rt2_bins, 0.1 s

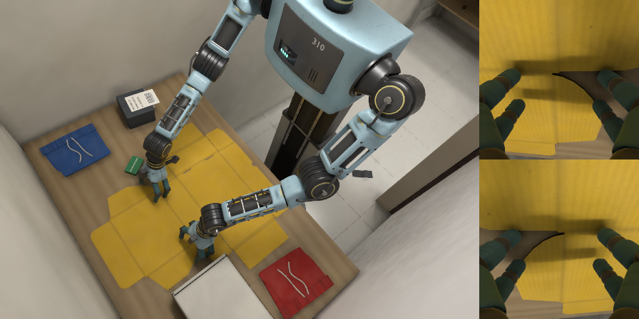R 514 -144 23, 24 9 -97, -3 100 8, 75, tips 18 -46 131, 19 46 131, -19 46 131, -19 -46 131. L 514 108 23, 24 -9 -97, 2 100 -8, 76, tips 18 46 131, 19 -46 131, -19 -46 131, -19 46 131. Base. Camera 693 360 1129, -39 -33 -86, -78 62 12

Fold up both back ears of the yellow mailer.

0 121 128 128 128 128 128 83 128 128 128 128 128 128 128 128 128 128 128 128 121 128 128 128 128 128 81 128 128 128 128 128 128 128 128 128 128 128 128 128 128 128
